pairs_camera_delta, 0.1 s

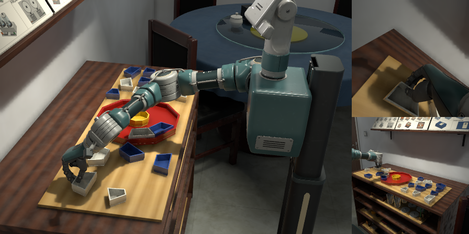R -319 198 1459, -4 87 49, -97 -14 17, 0, tips 15 40 124, 24 54 125, 6 54 125, -10 40 64, -21 39 58. Base. Camera 944, 3 -87 -49

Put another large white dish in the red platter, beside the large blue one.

position x=+0 y=-8 z=-5 thumb thumb_x=+2 thumb_y=+18 thumb_z=-7 index index_x=-3 index_y=-9 index_z=-3 middle middle_x=-1 middle_y=-9 middle_z=-4 ring ring_x=+0 ring_y=+0 ring_z=-3 little little_x=+1 little_y=+1 little_z=-3 | base forward=+0 left=+0 turn_left=+0.0
